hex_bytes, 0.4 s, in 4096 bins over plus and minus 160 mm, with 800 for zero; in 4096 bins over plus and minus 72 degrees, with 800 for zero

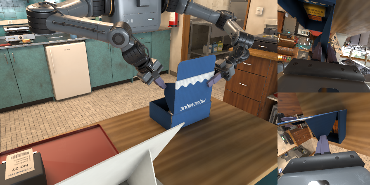R 92 336 810, 55 76 33, -65 64 -41, 0. L 300 349 864, -78 47 -41, 48 2 -88, 19. Base. Camera 537, -1 41 91, 100 2 0

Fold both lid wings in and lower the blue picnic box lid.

800800800800800800FFF80880680B8117F67FFFFF800800800
